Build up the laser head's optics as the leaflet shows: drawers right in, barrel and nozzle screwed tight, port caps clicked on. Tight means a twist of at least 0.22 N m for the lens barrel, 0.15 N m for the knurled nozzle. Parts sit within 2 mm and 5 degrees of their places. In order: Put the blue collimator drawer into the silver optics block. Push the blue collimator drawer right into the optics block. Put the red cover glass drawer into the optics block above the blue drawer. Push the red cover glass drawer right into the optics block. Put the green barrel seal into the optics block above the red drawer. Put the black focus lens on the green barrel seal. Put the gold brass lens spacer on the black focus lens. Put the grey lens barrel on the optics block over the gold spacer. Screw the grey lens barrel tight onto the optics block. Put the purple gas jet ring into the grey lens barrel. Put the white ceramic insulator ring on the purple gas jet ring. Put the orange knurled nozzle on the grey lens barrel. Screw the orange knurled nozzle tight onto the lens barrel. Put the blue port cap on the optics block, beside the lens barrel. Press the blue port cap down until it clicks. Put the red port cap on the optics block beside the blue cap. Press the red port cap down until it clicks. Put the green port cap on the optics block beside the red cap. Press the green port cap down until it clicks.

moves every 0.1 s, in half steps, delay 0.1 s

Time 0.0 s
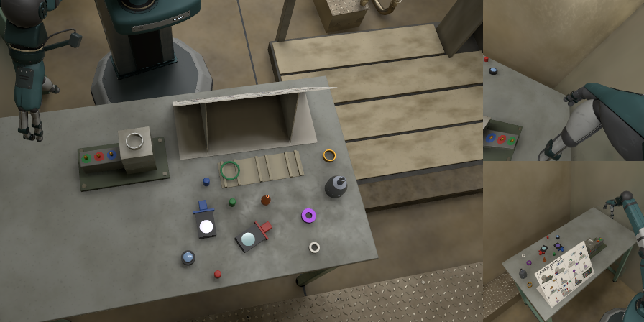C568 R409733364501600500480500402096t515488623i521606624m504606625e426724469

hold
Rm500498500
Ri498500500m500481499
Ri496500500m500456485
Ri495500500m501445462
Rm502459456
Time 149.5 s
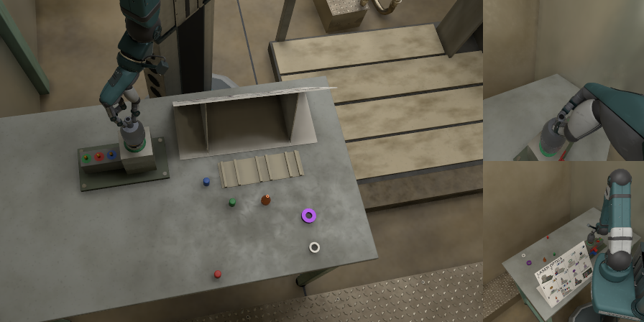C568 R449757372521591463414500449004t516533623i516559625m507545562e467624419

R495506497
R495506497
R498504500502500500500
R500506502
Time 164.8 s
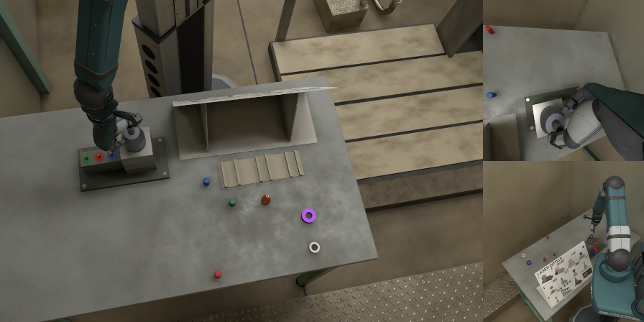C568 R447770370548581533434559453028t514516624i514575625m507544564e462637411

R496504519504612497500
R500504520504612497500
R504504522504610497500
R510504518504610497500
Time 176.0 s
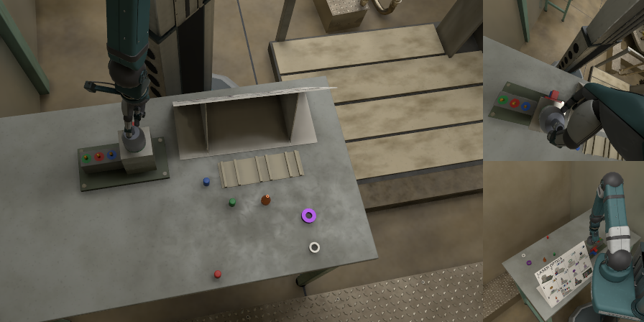C568 R450771375489582444517557580028t516517624i515575625m507545563e470630412

R500500500500500500500
hold
Rt501521496i502480495
hold
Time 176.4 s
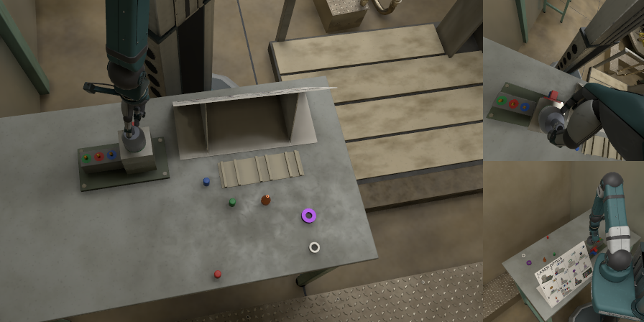C568 R450771375489583445518556581027t516518624i516574625m507545563e470630412

hold
R500502502495498503500t500510499i501490498
R498504502491498504500t501500500i501500500
R498504502491498504500t500498500i500502500
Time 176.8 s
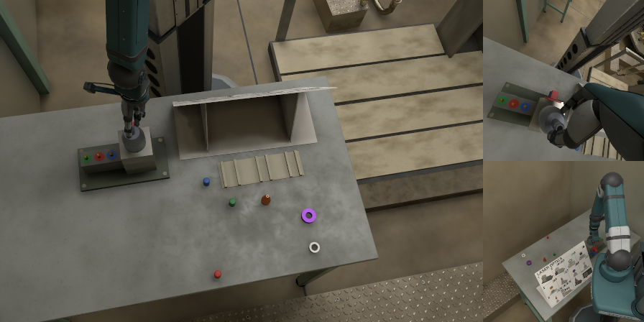C568 R450771375489582444517557580029t516516624i515573625m507545563e470630412

R498504500493498504500t500497500i500505501
R498502500t500497500i500508501m500499503
Rt500497500i500508500m500499506
Rt499497500i500507499
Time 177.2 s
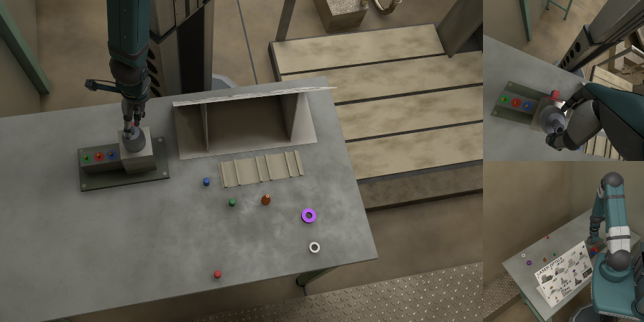C568 R450771375488580441516560578036t516512624i515581626m507544566e470630412

Rt499499501i500502500m500500506
Rm500500505
Rt500501500i500498500m500499505
R498500500500486500500
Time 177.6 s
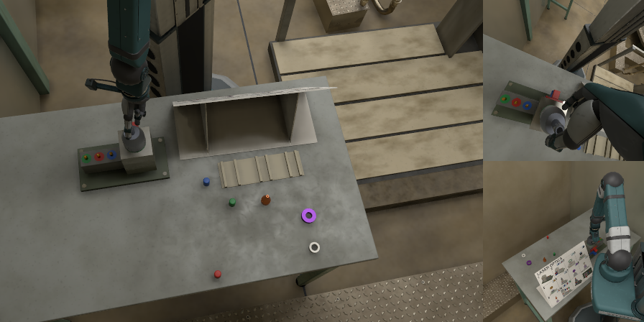C568 R450771375488580441516560578038t515510625i515583625m507544573e470630412

R494500501500462500500i500499500
R488500500500434500500
R483500497500410500500
R480500494500396500500
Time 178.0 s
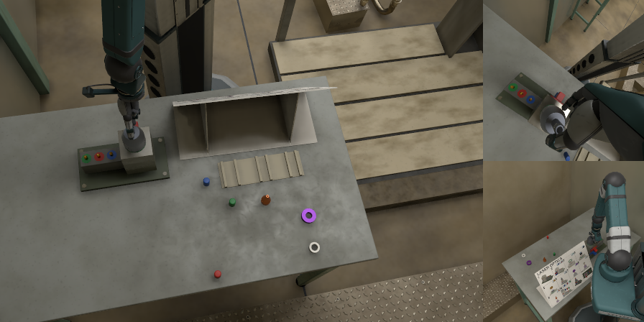C568 R449771375516580442479560577037t515511624i515582625m507543574e466630414

R482500489500392500500
R485500487500390500500
R489500484500390500500
R493500483498390500500
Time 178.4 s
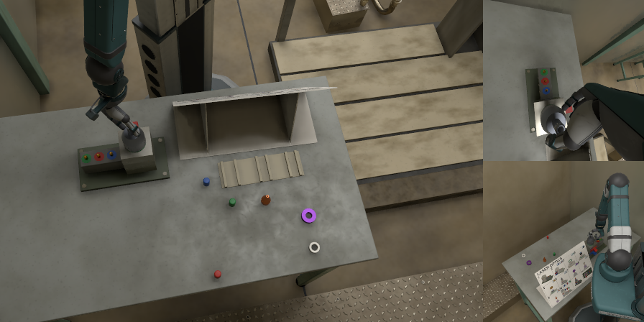C568 R447771373556580479426560529037t515511624i515582625m507543574e462633414

R496500480498390500500
R500500480500390500500
R504500481500390500500
R509500482500390500500
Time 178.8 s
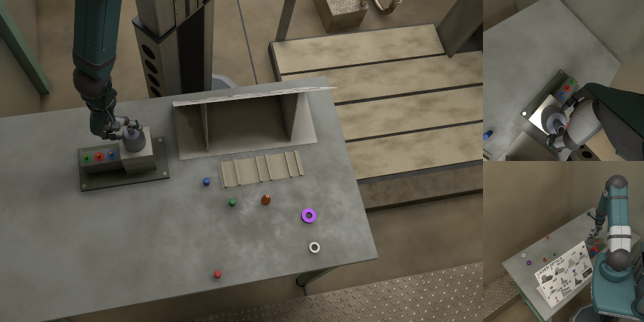C568 R447771371554580528429560464037t515511624i515582625m507543574e461637411

R511500484500390500500
R516500487500390500500
R518500490500390500500
R519500494500390500500
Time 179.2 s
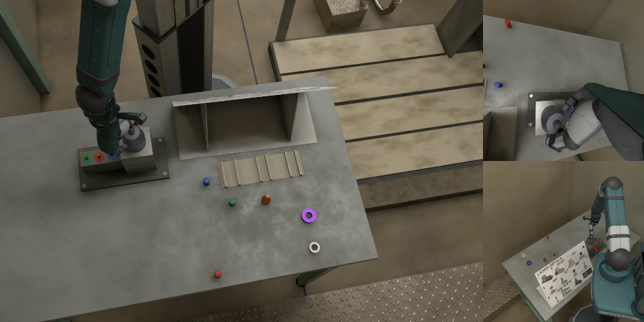C568 R449771369515580558480560423037t515511624i515582625m507543574e465639407

R520500500500392500500
R519500502500390500500
R520500506500390500500
R516500511500390500500
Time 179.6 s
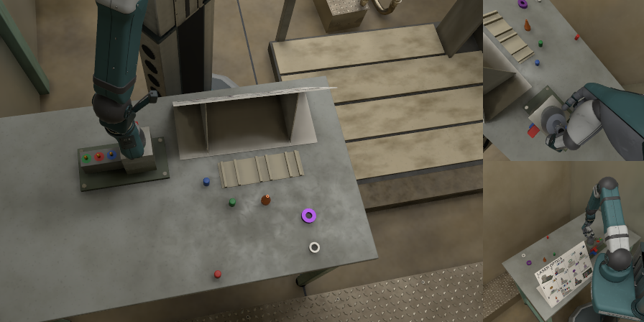C568 R451771369472580554537560429037t515511624i515582625m507543574e470638405

R515498513500390500500
R511498516500390500500
R508500519500390500500
R504500520500390500500
